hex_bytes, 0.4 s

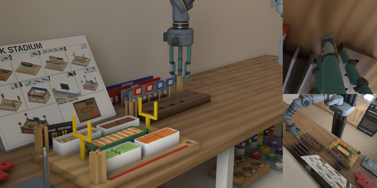R 152 386 1628, 0 100 0, 91 0 41, 40. Base. Camera 456, 0 27 96, 100 0 0

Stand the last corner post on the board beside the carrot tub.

800800800800800800D06800800800
